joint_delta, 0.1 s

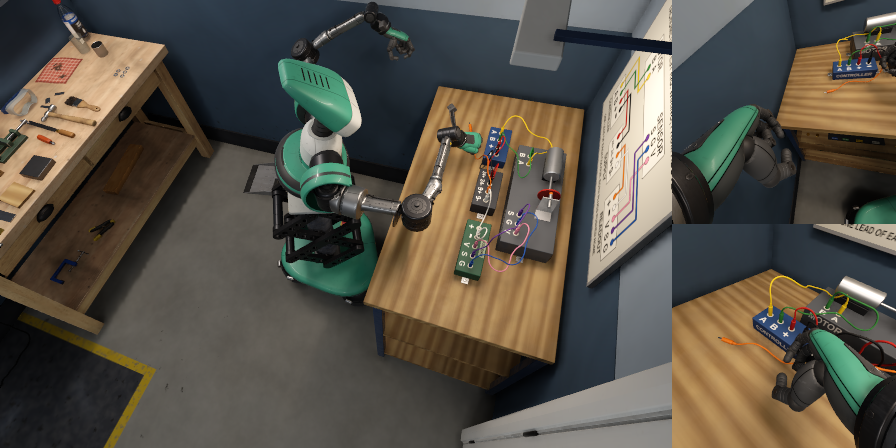R joints 104 31 -89 96 62 -61 88, 609 23 92, 1 44 -90, 99 -12 -4, 9, tips 18 30 106, 18 64 108, 6 44 74, -10 40 66, -21 39 59. L joints 113 102 -70 115 104 -79 28, 420 395 227, 0 -33 -94, -100 -9 3, 9, tips 18 -30 106, 18 -64 107, 7 -43 74, -10 -40 66, -21 -39 59. Torso joints 181. Base. Camera 139 -984 1347, -5 50 -86, 99 -10 -11

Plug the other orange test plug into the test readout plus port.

R483406492399478522512499t500500500i500500500m500500500r500500500l500500500 L500500500498503499498501t500500500m499500500r500500501l500500500 B500500500
